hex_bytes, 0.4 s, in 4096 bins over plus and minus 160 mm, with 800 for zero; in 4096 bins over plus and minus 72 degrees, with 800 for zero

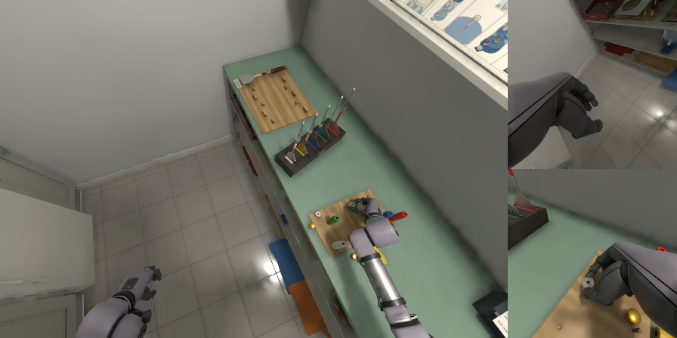R 414 793 221, -28 90 33, 83 5 56, 7, tips 14 30 124, 21 59 125, 5 43 67, -11 40 59, -27 38 54. L -339 778 -64, 3 98 -21, 7 -21 -98, 26, tips 15 -26 124, 22 -68 126, 5 -68 126, -11 -40 66, -27 -38 59. Base. Camera 851, 0 90 44, 100 0 0

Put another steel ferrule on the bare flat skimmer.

C7B8A06638367FB78AFFF8008008008008008008008007D780080D7EE7FF80D7EA800800800800800800B8D800800800800800800800800800800800800800800800800800800
